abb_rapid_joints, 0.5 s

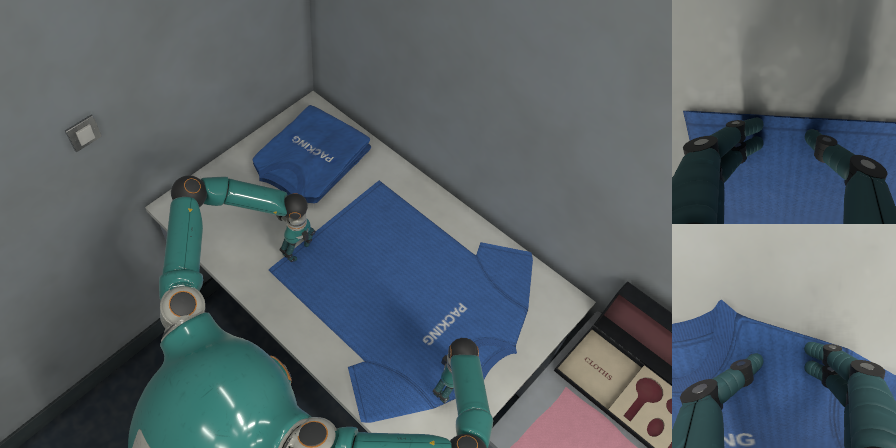R joints 106 80 -93 101 95 -69 -136, 512 -314 18, 0 -1 -100, -100 1 0, 45, tips 0 -32 146, 12 30 147, -12 30 146. L joints 111 77 -100 99 -82 67 43, 521 303 19, 1 0 -100, 100 0 1, 45, tips 0 32 146, 12 -30 147, -12 -30 147. Torso joints 393. Base. Camera -171 -560 1801, 39 40 -83, 71 -71 0
T_ROB_R: MoveAbsJ [105.7,80.0,-93.0,101.2,95.2,-69.4,-136.3], vmax, fine, tool0;
T_ROB_R: g_MoveTo 44.8;
T_ROB_R: Set_thumb [0.0,-31.6,145.6];
T_ROB_R: Set_index [11.5,30.3,146.5];
T_ROB_R: Set_middle [-11.5,30.4,146.3];
T_ROB_L: MoveAbsJ [111.4,77.5,-100.0,99.5,-82.4,66.7,43.3], vmax, fine, tool0;
T_ROB_L: g_MoveTo 45.1;
T_ROB_L: Set_thumb [0.0,31.7,145.9];
T_ROB_L: Set_index [11.5,-30.4,146.7];
T_ROB_L: Set_middle [-11.5,-30.4,146.8];
Set_torso [393.3];
Set_base [0.0,0.0,0.0];

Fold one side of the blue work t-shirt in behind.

T_ROB_R: MoveAbsJ [105.5,79.8,-93.1,101.0,95.1,-69.3,-136.3], vmax, fine, tool0;
T_ROB_R: g_MoveTo 35.3;
T_ROB_R: Set_thumb [0.0,-27.1,145.6];
T_ROB_R: Set_index [11.5,25.8,146.5];
T_ROB_R: Set_middle [-11.5,25.8,146.3];
T_ROB_L: MoveAbsJ [111.1,77.3,-100.0,99.3,-82.6,66.4,43.3], vmax, fine, tool0;
T_ROB_L: g_MoveTo 36.3;
T_ROB_L: Set_thumb [0.0,28.4,145.0];
T_ROB_L: Set_index [11.5,-25.8,146.4];
T_ROB_L: Set_middle [-11.5,-25.7,146.6];
Set_base [0.0,0.1,0.0];
